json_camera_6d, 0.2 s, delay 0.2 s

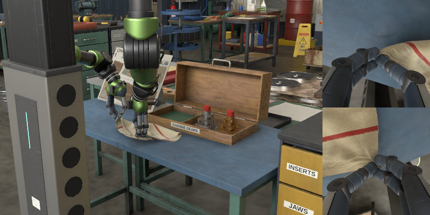R -83 98 1612, 0 96 27, 42 24 -87, 0, tips 0 -7 146, 12 6 148, -12 0 145. L -188 30 1786, 1 96 26, 90 11 -41, 0, tips 0 8 146, 12 -4 148, -12 -4 147. Base. Camera 600, -1 -96 -29
{"right": {"position": [-0.083, 0.098, 1.612], "rotation": [0.907, -0.112, 0.405, 0.420, 0.243, -0.874], "gripper": 0.000, "thumb": [0.000, -0.007, 0.146], "index": [0.012, 0.006, 0.148], "middle": [-0.012, 0.000, 0.145]}, "left": {"position": [-0.188, 0.030, 1.786], "rotation": [0.427, -0.241, 0.871, 0.904, 0.107, -0.414], "gripper": 0.000, "thumb": [0.000, 0.008, 0.146], "index": [0.012, -0.004, 0.148], "middle": [-0.012, -0.004, 0.147]}, "base": [0.000, 0.000, 0.000]}

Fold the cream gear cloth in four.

{"right": {"position": [-0.046, 0.000, 1.555], "rotation": [0.873, -0.068, 0.483, 0.483, 0.258, -0.837], "gripper": 0.000, "thumb": [0.000, 0.005, 0.140], "index": [0.012, -0.007, 0.143], "middle": [-0.012, -0.004, 0.143]}, "left": {"position": [-0.184, -0.049, 1.708], "rotation": [0.473, -0.173, 0.864, 0.881, 0.104, -0.462], "gripper": 0.000, "thumb": [0.000, -0.006, 0.140], "index": [0.012, 0.007, 0.142], "middle": [-0.012, 0.006, 0.142]}, "base": [0.000, 0.000, 0.000]}
